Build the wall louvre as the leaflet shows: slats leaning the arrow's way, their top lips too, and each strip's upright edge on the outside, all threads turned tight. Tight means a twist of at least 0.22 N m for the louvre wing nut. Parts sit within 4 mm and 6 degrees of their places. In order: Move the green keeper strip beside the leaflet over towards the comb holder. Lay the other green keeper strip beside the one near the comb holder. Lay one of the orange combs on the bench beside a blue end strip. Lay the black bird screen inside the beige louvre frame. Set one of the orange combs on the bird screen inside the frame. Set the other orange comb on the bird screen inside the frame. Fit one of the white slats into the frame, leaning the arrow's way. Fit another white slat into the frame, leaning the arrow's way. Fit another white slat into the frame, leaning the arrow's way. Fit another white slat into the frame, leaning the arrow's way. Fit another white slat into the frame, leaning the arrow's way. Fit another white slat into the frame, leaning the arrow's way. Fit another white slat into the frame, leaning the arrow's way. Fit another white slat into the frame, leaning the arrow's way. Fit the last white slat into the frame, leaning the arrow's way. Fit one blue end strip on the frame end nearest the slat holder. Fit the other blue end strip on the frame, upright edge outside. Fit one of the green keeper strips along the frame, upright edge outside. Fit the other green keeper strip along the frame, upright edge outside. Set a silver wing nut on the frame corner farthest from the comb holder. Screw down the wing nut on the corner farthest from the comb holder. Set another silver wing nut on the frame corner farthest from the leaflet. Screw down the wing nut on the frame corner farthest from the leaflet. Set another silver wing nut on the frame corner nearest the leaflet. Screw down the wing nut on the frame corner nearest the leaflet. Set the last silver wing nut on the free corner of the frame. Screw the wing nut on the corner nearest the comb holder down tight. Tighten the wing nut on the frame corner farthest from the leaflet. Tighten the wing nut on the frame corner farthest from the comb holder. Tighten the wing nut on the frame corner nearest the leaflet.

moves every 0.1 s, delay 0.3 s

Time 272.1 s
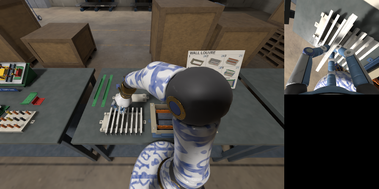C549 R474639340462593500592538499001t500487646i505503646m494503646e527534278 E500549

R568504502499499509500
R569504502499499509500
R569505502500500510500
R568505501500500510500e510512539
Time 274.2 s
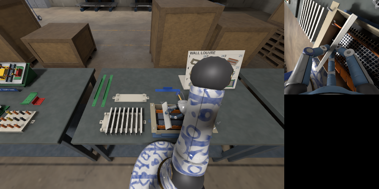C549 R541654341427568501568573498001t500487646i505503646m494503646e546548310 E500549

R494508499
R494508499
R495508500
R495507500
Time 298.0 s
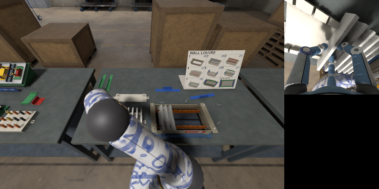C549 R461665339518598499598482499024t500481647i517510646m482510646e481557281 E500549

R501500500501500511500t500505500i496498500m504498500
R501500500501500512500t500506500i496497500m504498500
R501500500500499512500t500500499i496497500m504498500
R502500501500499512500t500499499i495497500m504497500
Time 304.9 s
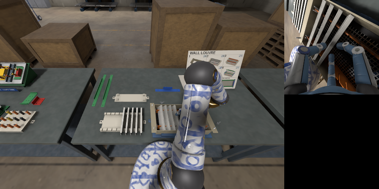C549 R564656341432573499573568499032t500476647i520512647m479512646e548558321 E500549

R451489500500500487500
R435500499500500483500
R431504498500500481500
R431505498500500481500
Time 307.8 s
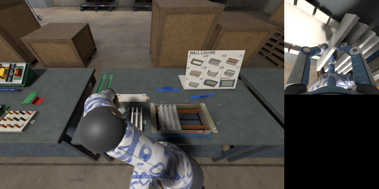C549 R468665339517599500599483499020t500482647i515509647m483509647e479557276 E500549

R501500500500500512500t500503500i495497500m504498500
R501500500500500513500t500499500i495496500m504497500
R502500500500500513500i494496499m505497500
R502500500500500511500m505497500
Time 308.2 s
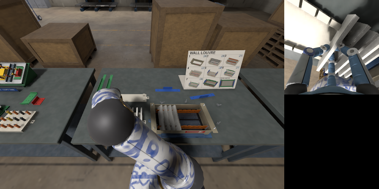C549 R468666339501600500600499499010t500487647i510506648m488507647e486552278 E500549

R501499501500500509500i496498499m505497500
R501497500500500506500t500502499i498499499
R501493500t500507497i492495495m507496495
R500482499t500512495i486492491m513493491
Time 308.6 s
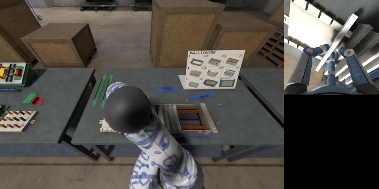C549 R468666339485599500599515499004t500485647i506503647m492504648e494547283 E500549

R500469500t500515493i482490488m517491488e511489485
R501460500i482490488
R502456500
R511455501500500502500
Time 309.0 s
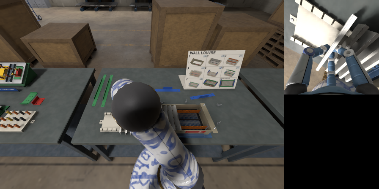C549 R468658339482598500598518499001t500487646i505503647m494503646e498544279 E500549

R524459501500500504500
R544476501499500507500
R562494501499500509500
R569502502500500510500
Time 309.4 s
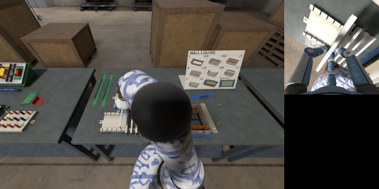C549 R475638339478597501597522499001t500488646i505503647m494503646e512537274 E500549

R570504501500500510500
R570504501500500509500
R570504502500500509500
R571505502500500510500e486507530
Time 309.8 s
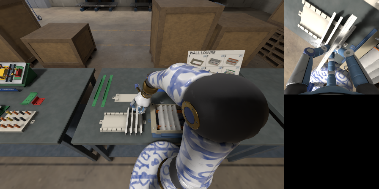C549 R501638339464593500593536499001t500488646i505503647m494503646e530533273 E500549

R571505502500500510500
R570504502500499509500
R571505502499499510500
R571505501499500510500
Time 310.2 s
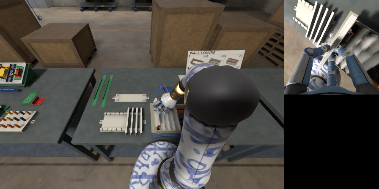C549 R534640340448585501585552499000t500488646i505503647m494503646e528536284 E500549

R570505501500500510500
R564505500500500509500
R555507500500500508500e544533534
R535513500500500506500
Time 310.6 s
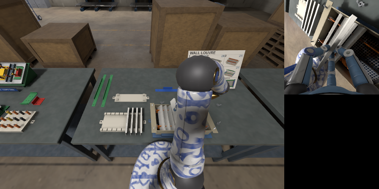C549 R560641340437577500577563499000t500488646i504503647m494503646e539548310 E500549

R514519500500500504500
R499519500
R494515501
R495508500
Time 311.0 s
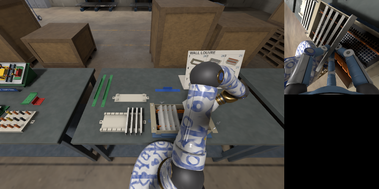C549 R576646340429570500570571499000t500488646i504503647m494503646e554560321 E500549

hold
hold
R500499500
R499500501
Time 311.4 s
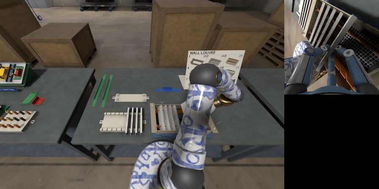C549 R574650340429570500570571499000t500488646i504503647m494503646e554561323 E500549

R496504502499501502500
R493509503498501504500
R492511502498501504500
R491512501
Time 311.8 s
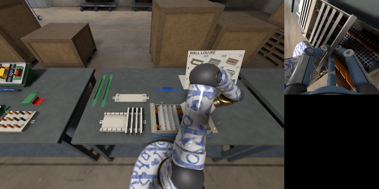C549 R574651341428570500570572498000t500488646i504503647m494503646e554562323 E500549

R492511500
R493509500
R494509500
R494508500
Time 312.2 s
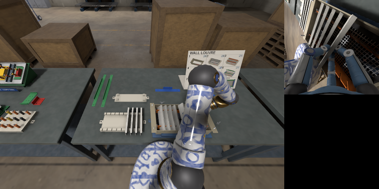C549 R570656341426567499567574497000t500488646i504503647m494503646e554565325 E500549

R494508500
R495507500
R497504500
hold
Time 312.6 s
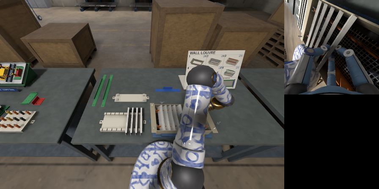C549 R567660341426567499567574496000t500488646i504503647m494503646e553566326 E500549

hold
Ri483490488m515491489
Rt500507496i491494493m509495493
Rt500496499i505503498m496503498
Rt500489500i515508500m487508500
Rt500488501i515509501m486508501
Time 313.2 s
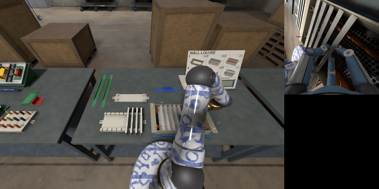C549 R566661341426567499567574497001t500487646i505503646m493504646e553566327 E500549

hold
Rt500497500
hold
R501499500t500501500i501500500
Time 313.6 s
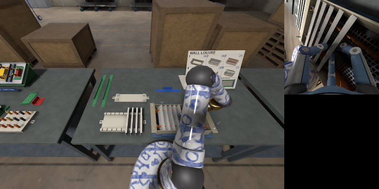C549 R567661341426567499567574497030t500475647i519511647m480511646e553566327 E500549

R507495500e501502501
R514491500
R515488499
R512484499
R501475500500500498500
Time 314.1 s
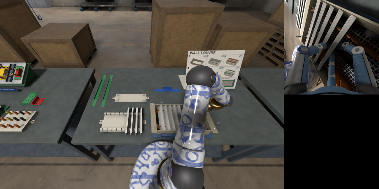C549 R569659341426567499567574497032t500476647i520512647m479512646e554566327 E500549

R487469500500500495500
R462480499500500488500e454465474
R441496499500499482500e437461463
R431503498500499480500e437462450
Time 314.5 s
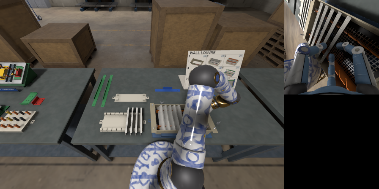C549 R570649341428570500570571497032t500476647i520512647m479512646e550559322 E500549

R430504497500500480500e447466440
R430504498500500479500e459473436
R429505498500499479500e469481440
R428505498501499480500e470491451
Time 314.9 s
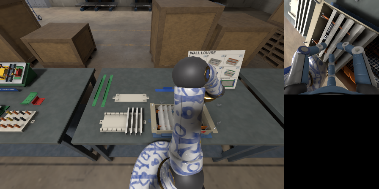C549 R547649341448585499585552497032t500476647i520512647m479512646e525543301 E500549

R428505498501499480500
R427506498500499479500
R427506498500499480500
R431506497500500481500e436533474
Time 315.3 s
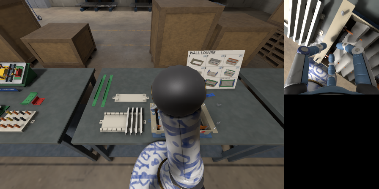C549 R517652340477597499597523498032t500476647i520512647m479512646e509539280 E500549

R439507496500500483500e443538478
R454510497500500487500e458534486
R469513499500500492500e472526495
R483515500500500496500
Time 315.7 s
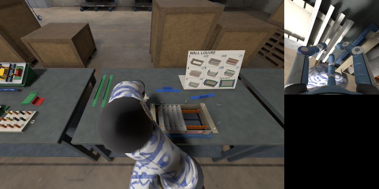C549 R489655339509600499600491499032t500476647i520512647m479512646e483553269 E500549

R492516500500500498500
R497515500
R499513500
R500508499
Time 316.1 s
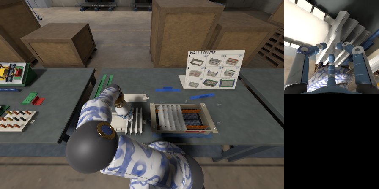C549 R477661339521598500598479499032t500476647i520512647m479512646e473562268 E500549

hold
hold
hold
R501499501
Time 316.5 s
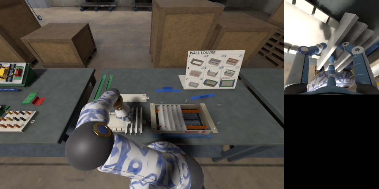C549 R476665339521598500598479499032t500476647i520512647m479512646e472563269 E500549

R502498501500500501500
hold
R501499500
hold
hold
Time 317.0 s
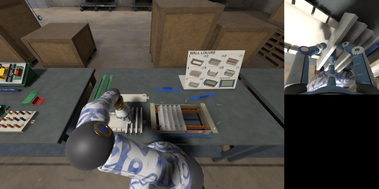C549 R477664339520598500598480499032t500476647i520512647m479512646e473563269 E500549

R500500500500500501500t500505500i495497500m504498500
R499500500500500502500
R499501500500500502500t500505500i495497500m504498500
R499501500500500503500t500505500i495497500m504498500
R500501500500500506500t500505500i495497500m504498500
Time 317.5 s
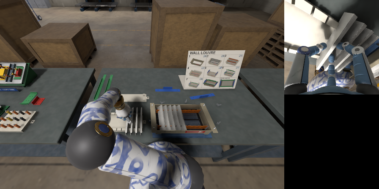C549 R477664339519598500598481499027t500479647i518511647m481511646e473562269 E500549

R500501500500500509500t500505500i495497500m504498500
R500500500500500511500i495497500m504498500
R501500500500500512500t500499500i494497499m504498500
R502501500500500512500i494496499m504497500
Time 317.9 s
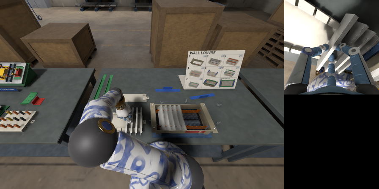C549 R476665339512599500599488499015t500485647i513508647m485509647e477559271 E500549

R502500501500500512500i494496499m504497500
R501500500500500512500m504497500
R501499500500500510500m505497500
R501497500500500506500t500501500m505497500
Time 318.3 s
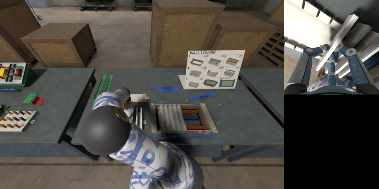C549 R476666339492600500600508499007t500484647i506504647m490506647e485552276 E500549

R500492500500500503500t500504498i495497497m504498497
R500480500t500509496i488493493m510494493
R501468500t500514494i482490488m516491489e512488485
R501460499t500514494i482490488m517491489e515487482
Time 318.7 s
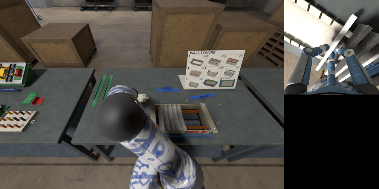C549 R476665339482598500598518499005t500485647i506504648m492504648e490549278 E500549

R502457500
R512456501500500501500t500513493
R525460501500500504500
R546477501500500507500
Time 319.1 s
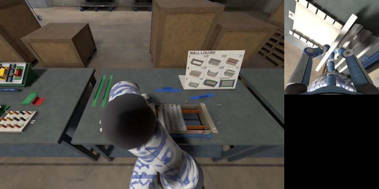C549 R476651339482598500598518499001t500487646i504503647m493503646e498543271 E500549

R563495501500500509500
R569502502500500510500
R570503502500500510500
R570504501500500510500
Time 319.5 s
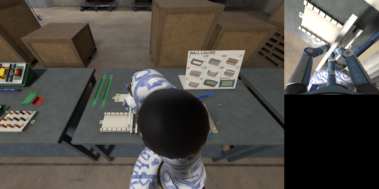C549 R490638339474597500597526499001t500487646i504503647m493503646e520534270 E500549

R570504502500500509500
R570505502499499509500
R571505502499499510500
R571505502500500510500e512525565
